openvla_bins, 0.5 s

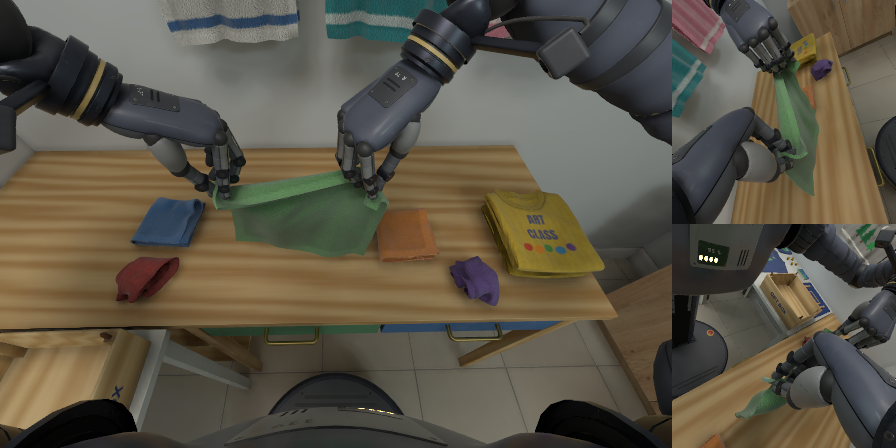R 49 -51 357, 0 59 81, -87 40 -29, 0, tips 15 41 124, 23 53 126, 1 50 126, -14 53 124, -28 49 110. L -156 -46 358, 1 59 81, -92 32 -22, 0, tips 13 -42 124, 22 -55 127, 4 -57 125, -13 -47 121, -27 -49 110. Base. Head 0 54. Camera 1354, 0 -58 -81

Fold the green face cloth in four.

124 135 128 128 129 131 0 128 128 128 128 128 128 128 128 128 128 128 128 128 128 128 128 137 131 128 132 134 0 128 128 128 128 128 128 128 128 128 128 128 128 128 128 128 128 128 128 128 128
